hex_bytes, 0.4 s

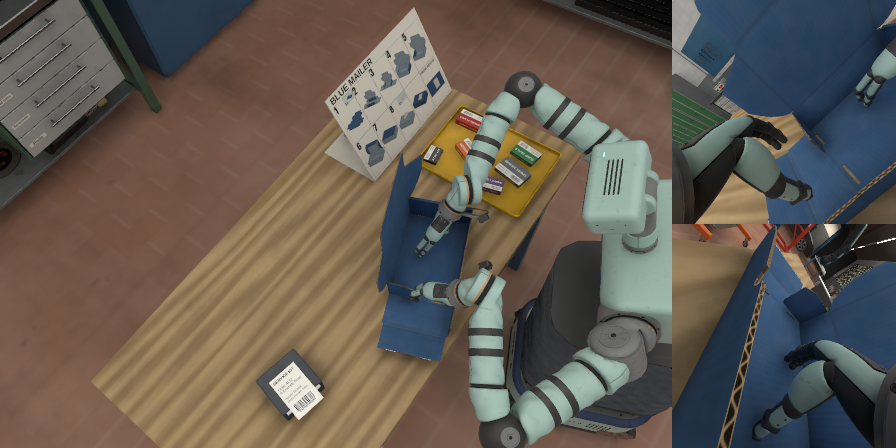R 121 1411 709, -14 98 11, -71 -2 -70, 81, tips 9 -8 104, 17 89 104, 3 86 105. L 103 1305 503, -4 100 6, 97 5 -26, 61, tips 13 -3 105, 18 -76 105, 4 -76 105. Base. Camera 1423, -9 87 48, 99 10 0

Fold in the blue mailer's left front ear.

800800800800800800000800800800800800800800800800669A3B7705168828183BA800800800800800800800800800800800800
